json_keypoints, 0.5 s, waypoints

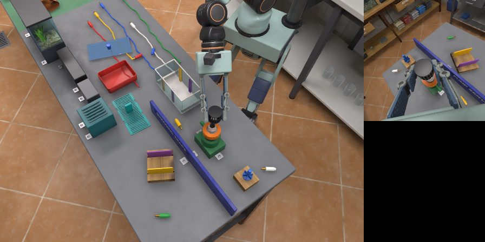R 592 131 210, 55 44 -71, 62 -79 0, 40. Base. Camera 1028 313 963, -41 -29 -86, -56 83 -1
{"arm": {"points": [525.8, 79.1, 295.1, 573.8, 154.9, 210.0, 610.7, 107.9, 209.9]}, "base": [0.0, 0.0, 0.000]}

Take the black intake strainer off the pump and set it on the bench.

{"arm": {"points": [499.1, 137.5, 280.0, 555.3, 205.3, 194.8, 582.8, 164.3, 194.6]}}
